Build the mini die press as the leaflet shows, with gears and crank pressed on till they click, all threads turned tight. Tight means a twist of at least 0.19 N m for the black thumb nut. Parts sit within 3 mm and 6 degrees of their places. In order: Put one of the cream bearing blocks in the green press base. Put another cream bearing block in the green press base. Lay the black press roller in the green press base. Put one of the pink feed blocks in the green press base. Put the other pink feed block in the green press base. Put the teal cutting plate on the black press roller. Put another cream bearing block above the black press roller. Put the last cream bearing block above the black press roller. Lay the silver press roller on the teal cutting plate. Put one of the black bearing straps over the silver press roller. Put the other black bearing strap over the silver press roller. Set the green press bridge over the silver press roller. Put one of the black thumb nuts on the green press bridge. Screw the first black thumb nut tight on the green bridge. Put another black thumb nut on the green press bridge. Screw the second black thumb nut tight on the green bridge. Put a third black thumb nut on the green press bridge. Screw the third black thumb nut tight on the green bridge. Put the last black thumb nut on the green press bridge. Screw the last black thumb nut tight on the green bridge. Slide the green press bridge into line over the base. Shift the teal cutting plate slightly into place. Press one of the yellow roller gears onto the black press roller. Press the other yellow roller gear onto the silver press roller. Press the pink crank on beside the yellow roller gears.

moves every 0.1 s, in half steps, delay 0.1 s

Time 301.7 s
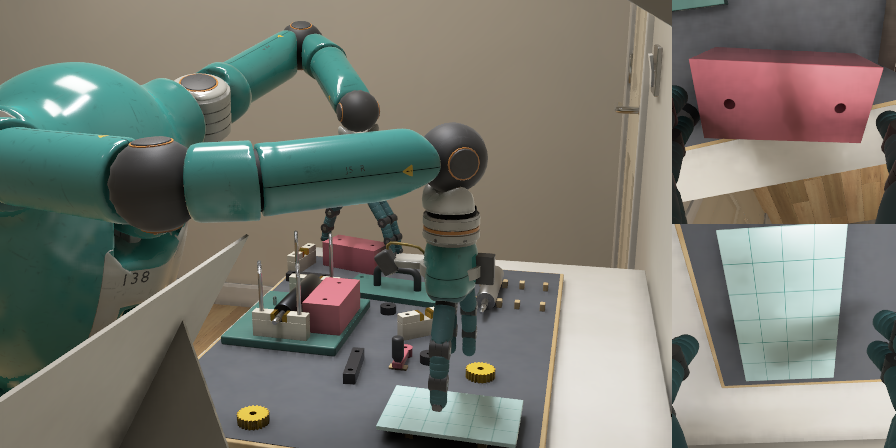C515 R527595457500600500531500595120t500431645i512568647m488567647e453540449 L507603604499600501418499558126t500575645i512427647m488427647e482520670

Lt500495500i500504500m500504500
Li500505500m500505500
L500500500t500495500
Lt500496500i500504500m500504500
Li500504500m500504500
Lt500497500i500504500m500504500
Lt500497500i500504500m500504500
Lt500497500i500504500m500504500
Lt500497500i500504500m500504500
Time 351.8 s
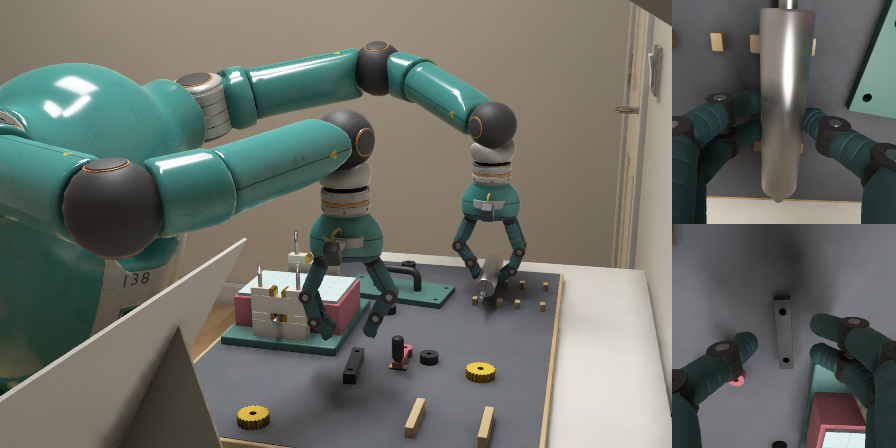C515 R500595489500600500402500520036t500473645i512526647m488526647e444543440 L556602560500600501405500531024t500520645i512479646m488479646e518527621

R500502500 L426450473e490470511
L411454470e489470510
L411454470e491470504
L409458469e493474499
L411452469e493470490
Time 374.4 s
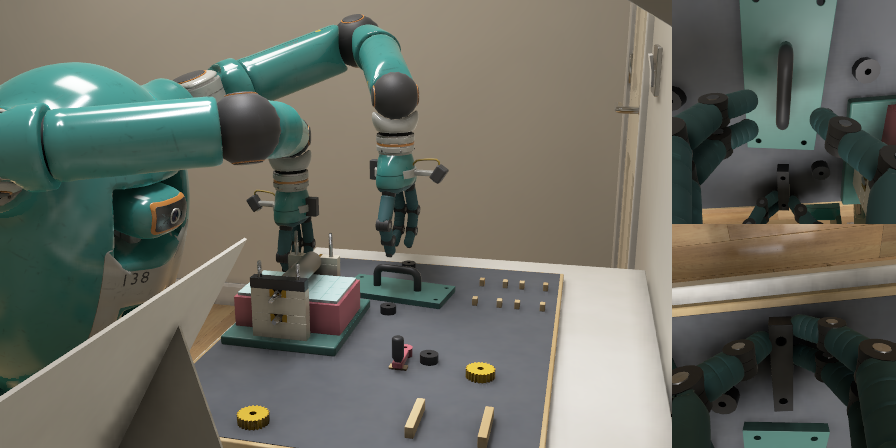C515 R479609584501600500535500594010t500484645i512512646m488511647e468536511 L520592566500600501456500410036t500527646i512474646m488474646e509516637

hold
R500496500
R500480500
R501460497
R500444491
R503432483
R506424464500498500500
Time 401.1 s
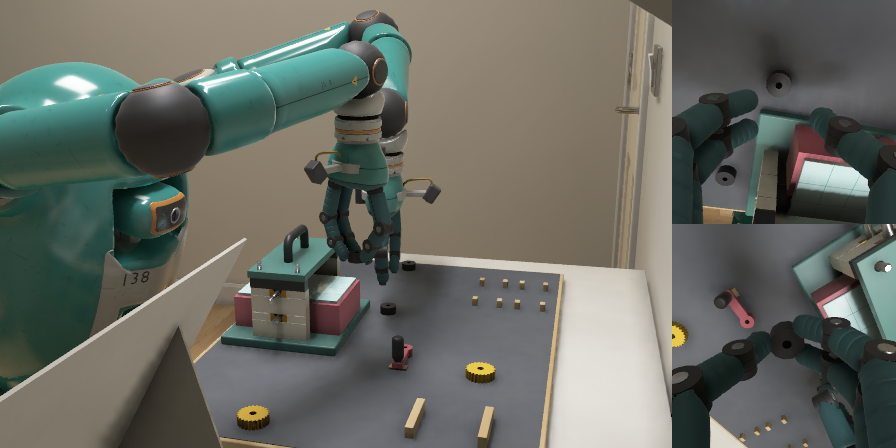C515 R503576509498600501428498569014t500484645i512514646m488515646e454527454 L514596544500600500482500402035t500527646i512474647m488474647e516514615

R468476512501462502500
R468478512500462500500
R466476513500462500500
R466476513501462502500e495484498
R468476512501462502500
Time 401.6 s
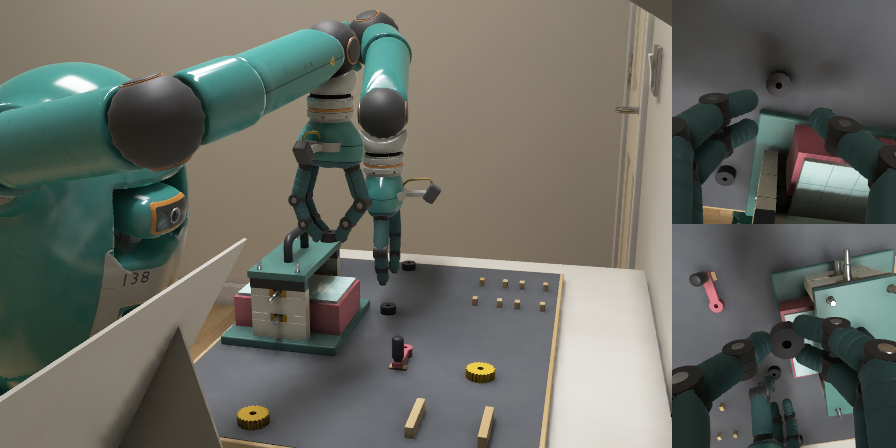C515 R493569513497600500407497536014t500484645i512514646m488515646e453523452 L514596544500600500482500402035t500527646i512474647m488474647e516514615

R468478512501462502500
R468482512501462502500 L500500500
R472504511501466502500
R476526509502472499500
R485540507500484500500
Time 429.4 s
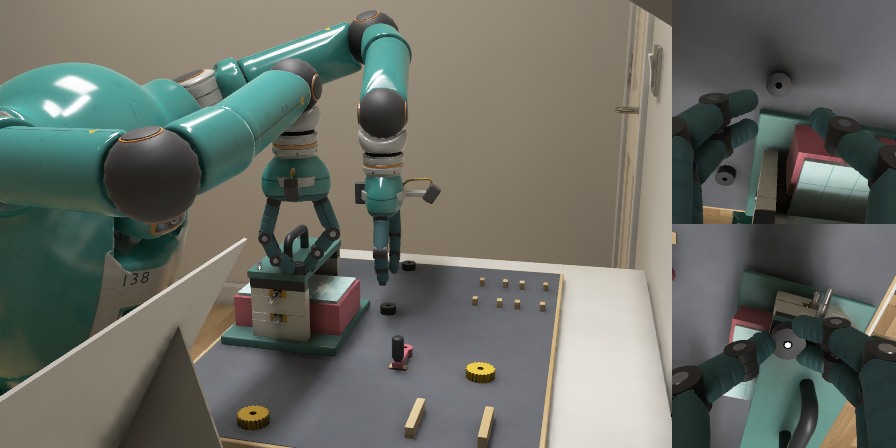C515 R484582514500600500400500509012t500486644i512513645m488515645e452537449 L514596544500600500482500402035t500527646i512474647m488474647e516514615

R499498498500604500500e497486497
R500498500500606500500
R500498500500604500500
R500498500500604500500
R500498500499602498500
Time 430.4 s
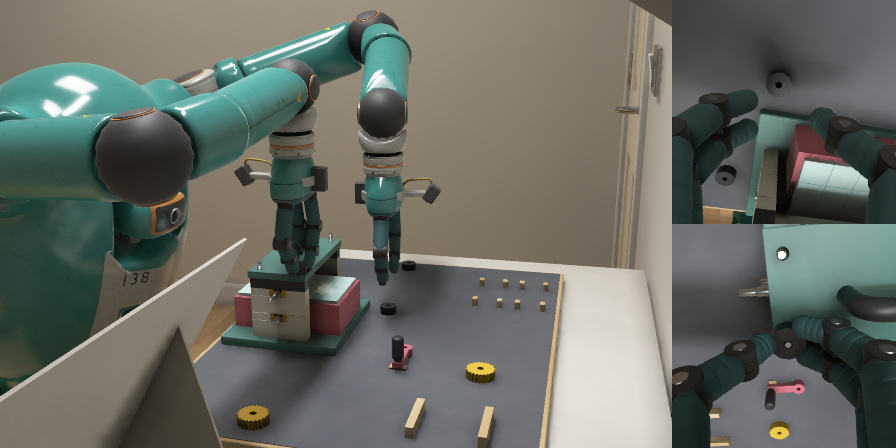C515 R483582514499600500550501587012t500486644i512514645m488515645e451532448 L514596544500600500482500402035t500527646i512474647m488474647e516514615

R503498501499604498500e497484499
R503498501500604500500
R503498501500604500500
R504498498500598500500
R504498498500562500500e498486501
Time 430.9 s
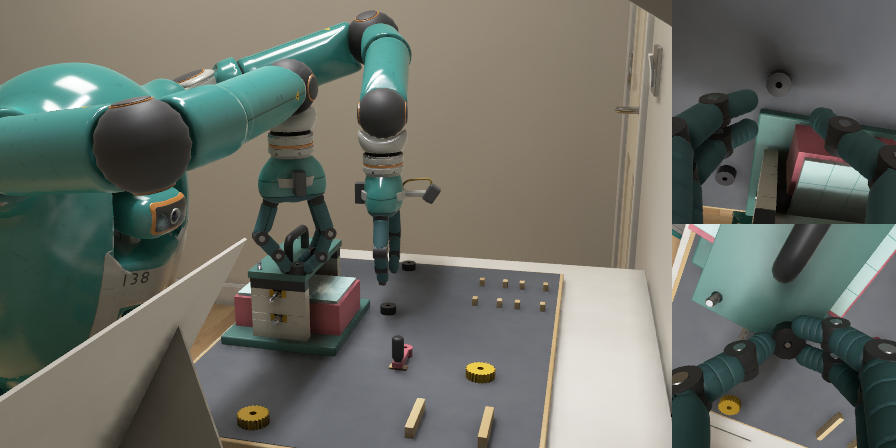C515 R483582515500600500599500512011t500486644i512513645m488515645e450529448 L514596544500600500482500402035t500527646i512474647m488474647e516514615

R504498498500524500500
hold
hold
R504498498500532500500
R504498498500558500500
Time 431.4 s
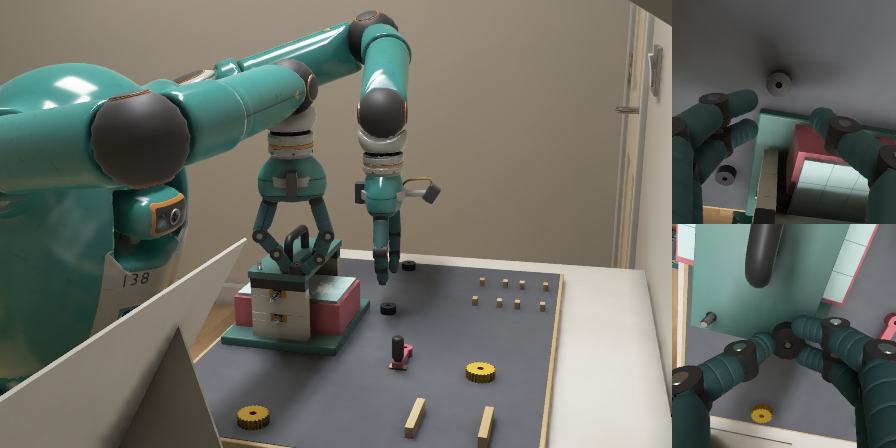C515 R483582515500600500600500494011t500486644i512513645m488515645e450528448 L514596544500600500482500402035t500527646i512474647m488474647e516514615

R504498498498546501500
hold
hold
hold
R503498497500534500500
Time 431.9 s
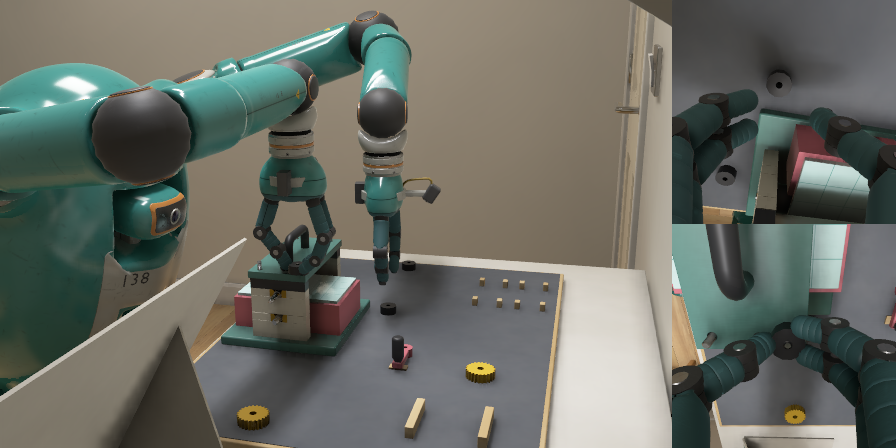C515 R483582515500600500597500475011t500486644i512513645m488515645e450527448 L514596544500600500482500402035t500527646i512474647m488474647e516514615

R503498497500560500500
R503496497500546500500
hold
hold
hold
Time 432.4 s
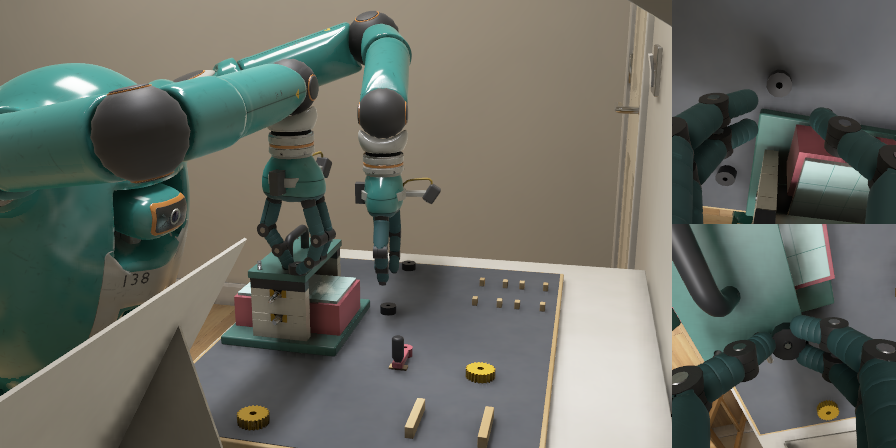C515 R483582515500600500586500449012t500485644i512512645m488516646e450527448 L514596544500600500482500402035t500527646i512474647m488474647e516514615

Rt500520490i500485493m500484493
Rt500499500i500499500m500499500
Rt500499500i500501500m500501500
Rt500498500i500503500m500502500
Rm500502500
R499500498
hold
Rt500502499
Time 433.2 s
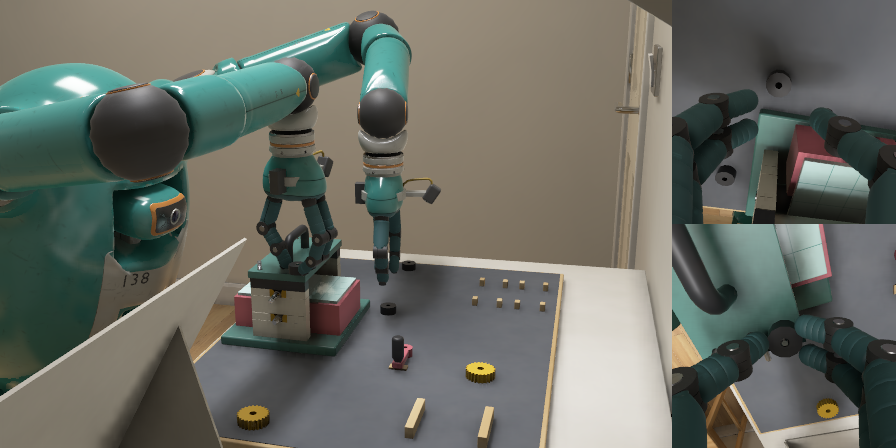C515 R483582515500600500586500448019t500481644i512516645m488518646e450527448 L514596544500600500482500402035t500527646i512474647m488474647e516514615

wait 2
R500476500t500502499 L500500500500498500500
R498452496
R495440480i500502500
R491442458t500498501i500503500m500501500
R485458430t500497502i500504501e449476455
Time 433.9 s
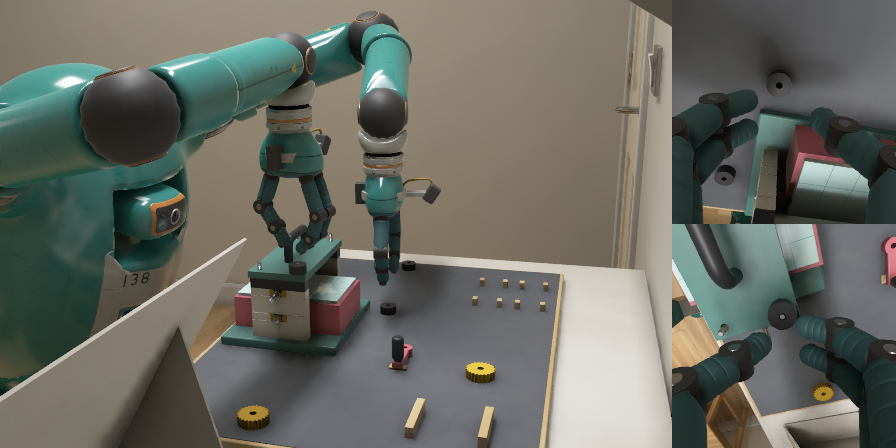C515 R482571510500600500586500448018t500483644i512517645m488519646e446521445 L514596544500600500483500401035t500527646i512474647m488474647e516514615

R480478410t500496502m500502501
R478486400
R476488401
R478488404
R481490412
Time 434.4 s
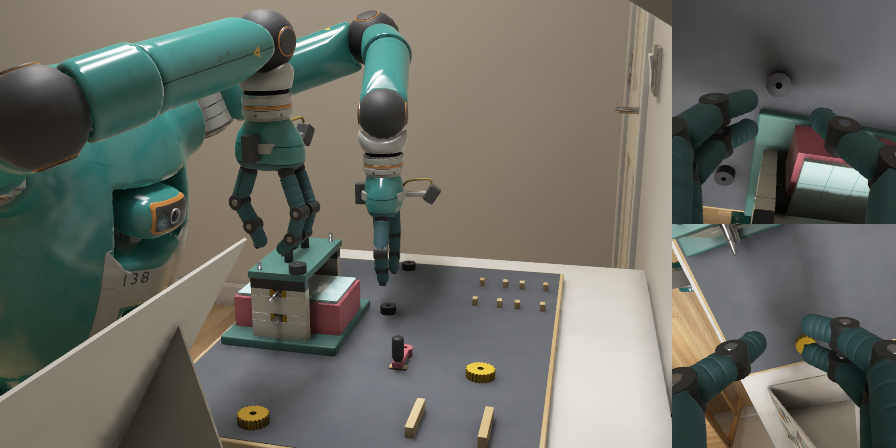C515 R476566485500600500586500448024t500479646i512520646m488520647e427521430 L514596544500600500483500401035t500527646i512474647m488474647e516514615

R486492432
R490494454
R494498478
R498500492
hold
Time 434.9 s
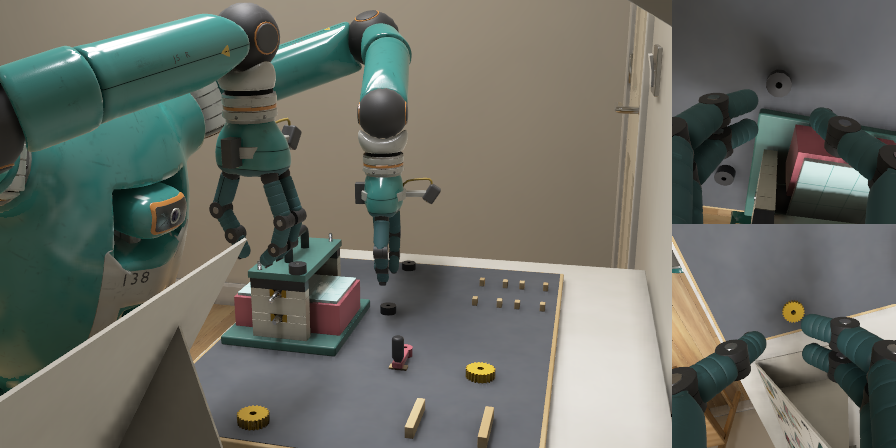C515 R474565474500600500586500448024t500479646i512520646m488520647e419521426 L514596544500600500483500401035t500527646i512474647m488474647e516514615

hold
L504522500
L508544503
L506552504500498500500
L503546503
L503540501
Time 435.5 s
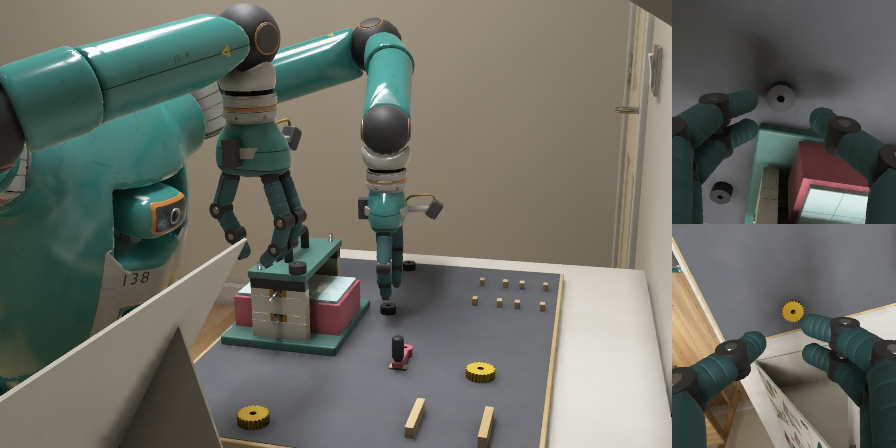C515 R474565474500600500586500448024t500479646i512520646m488520647e419521426 L515604545500600500484500401035t500527646i512474647m488474647e517519614

L500534500
L500520500
L500506500
hold
Lt500494500i500505500m500506500
hold
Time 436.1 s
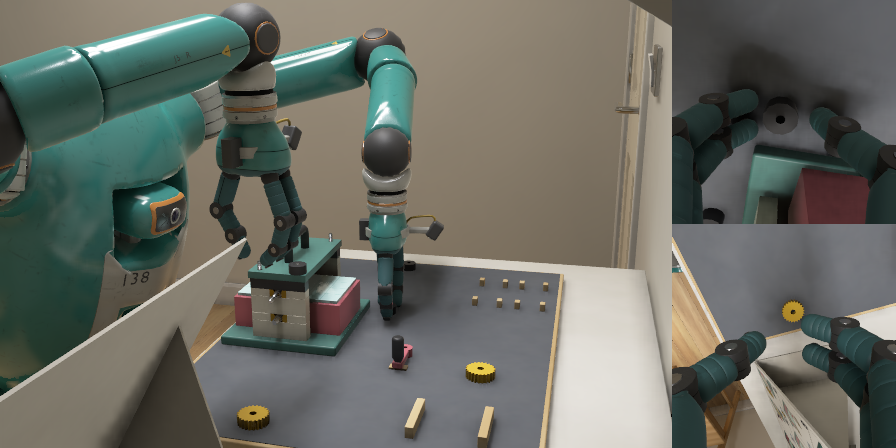C515 R474565474500600500586500448024t500479646i512520646m488520647e419521426 L515610545500600500484500401035t500527646i512474647m488474647e518522613

Lt500494500i500505500
Lt500494500i500505500m500506500
Lt500495500i500505500m500506500
Lt500494500i500505500m500506500
Lt500494500i500505500m500506500
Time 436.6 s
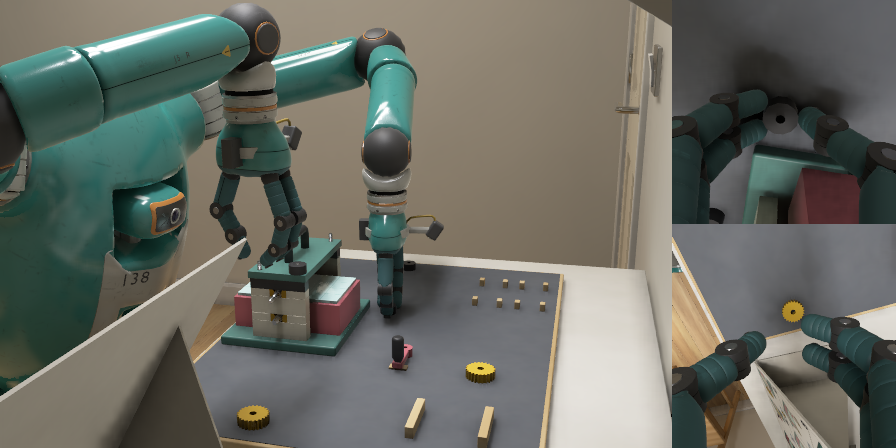C515 R474565474500600500586500448024t500479646i512520646m488520647e419521426 L515610545500600500484500401018t500517646i512482647m488482647e518522613

Lt500499499i500501499m500502499
Lt500492497i500506498m500508497
Lt500485493i500512495m500513494
Lt500480490i500515494m500516493
Lt500481491m500515494
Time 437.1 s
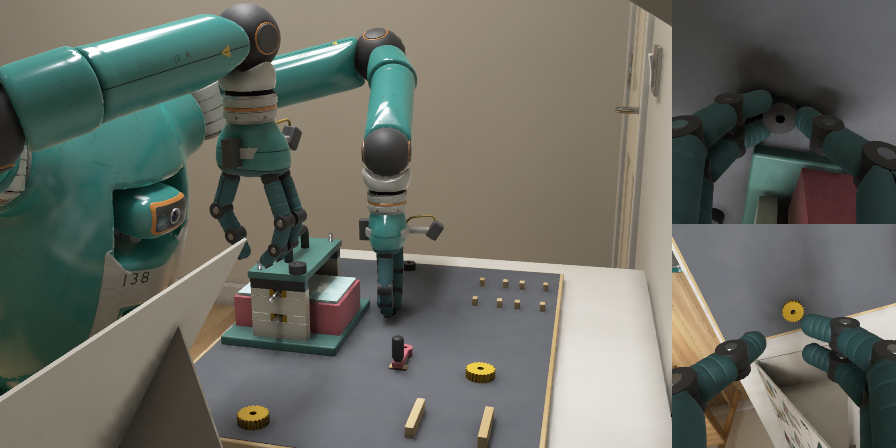C515 R474565474500600500586500448024t500479646i512520646m488520647e419521426 L515610545500600500484500401014t500515645i512484646m488484646e518522613

Lm500515494
hold
hold
L500476500e496482502
L500448500e490468507
L500420500e486460513
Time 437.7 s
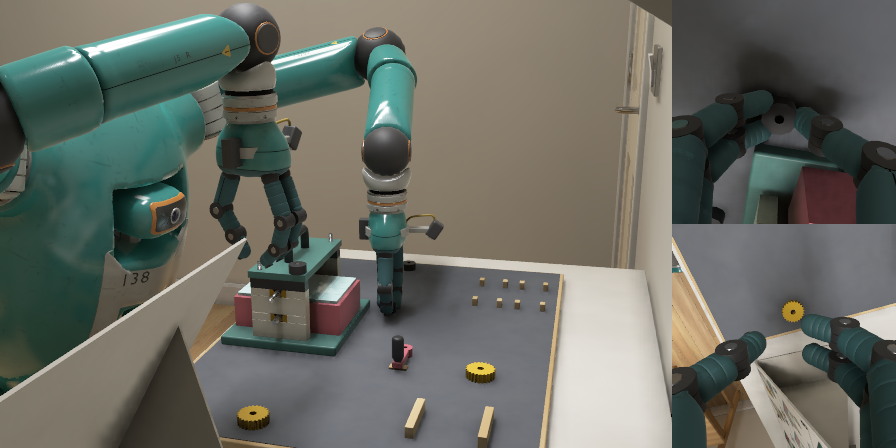C515 R474565474500600500586500448024t500479646i512520646m488520647e419521426 L515606545500600500484500401013t500514645i512484646m488484646e517518614

L498408501e484460514
L500396500e482456517
L499392498e482458513
R500500500 L497394499e482460508
L492400497500494500500e481460502
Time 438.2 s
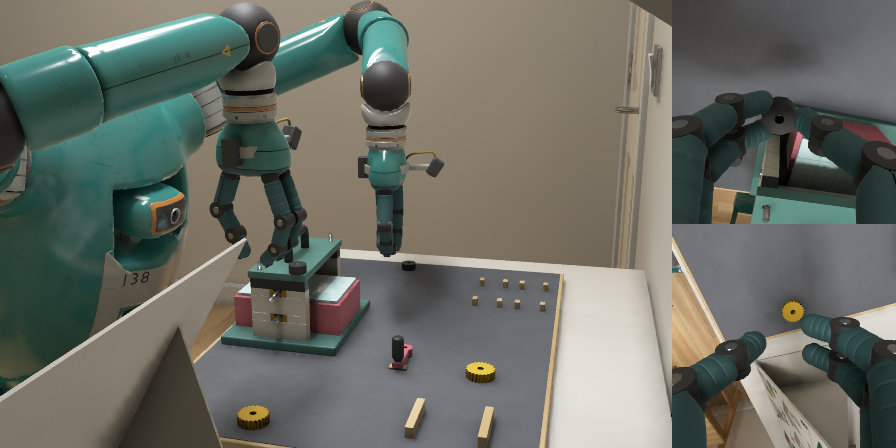C515 R474565474500600500586500448024t500479646i512520646m488520647e419521426 L515580545500600500484500401013t500514645i512484646m488484646e512507618

L482420489501482502500
L469444481501472502500
L462466476502466499500
L458484475502464499500
L458496475501464502500
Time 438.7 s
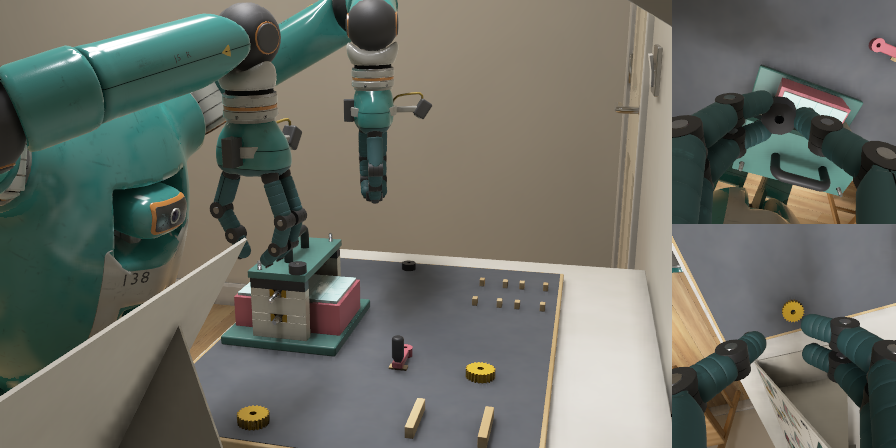C515 R474565474500600500586500448024t500479646i512520646m488520647e419521426 L508564541500600501505501400013t500514645i512484646m488484646e509499614

L460500476501464502500
L460500476501464502500e491480471
L460500475501464502500e489478472
L460500475500464500500
L459500477500464500500
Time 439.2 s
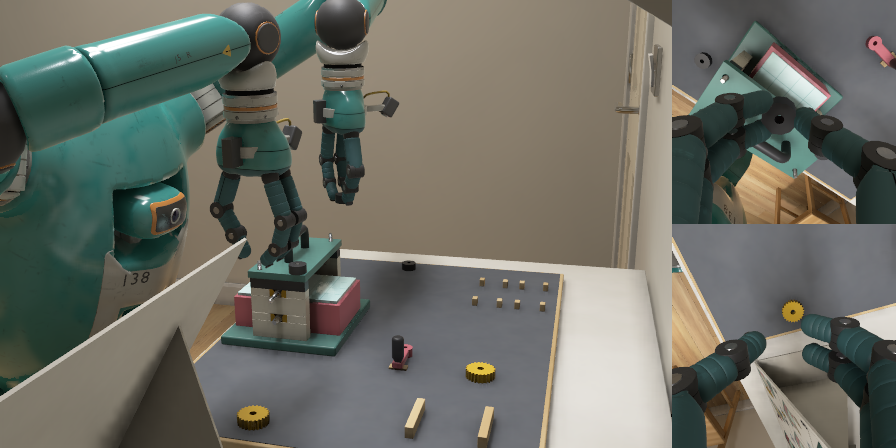C515 R474565474500600500586500448024t500479646i512520646m488520647e419521426 L498564535499600502535502406013t500514645i512484646m488484646e507495608

L460498476498464501500
L460500475501464502500
L458500475501464502500
L460500475500464500500
L460498476500464500500
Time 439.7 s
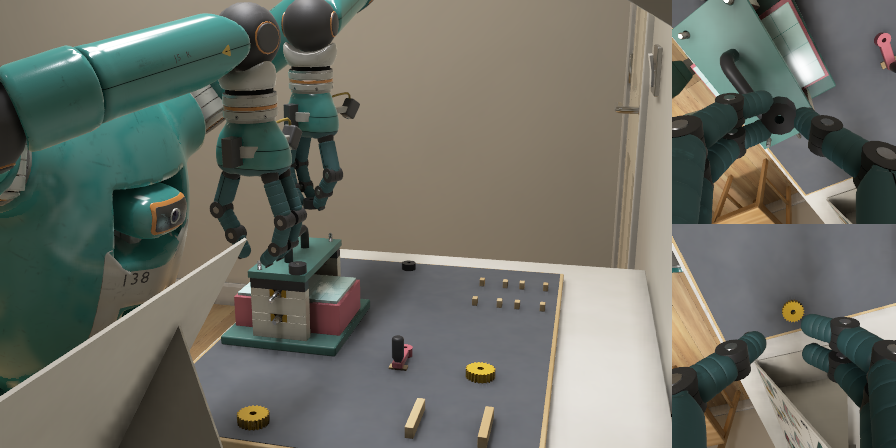C515 R474565474500600500586500448024t500479646i512520646m488520647e419521426 L486564528498600502567503425013t500514645i512484646m488484646e504490597

L459498477501464502500e479478468
L459500477501462502500
L460500475500462500500e485490467
L460500475498464501500e494502468
L460506476499466503500
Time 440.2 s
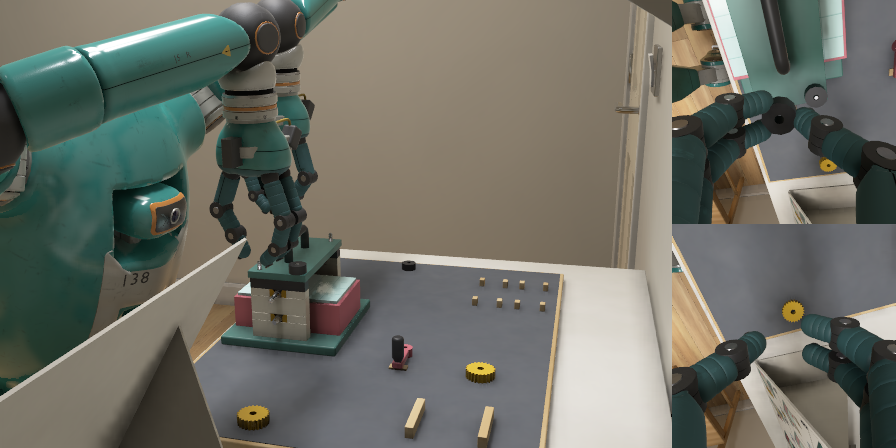C515 R474565474500600500586500448024t500479646i512520646m488520647e419521426 L476563522498600502586503450013t500514645i512484646m488484646e499486590

L467526480501470502500
L475546485500476500500
L485550491500486500500
L497542497
L500524500
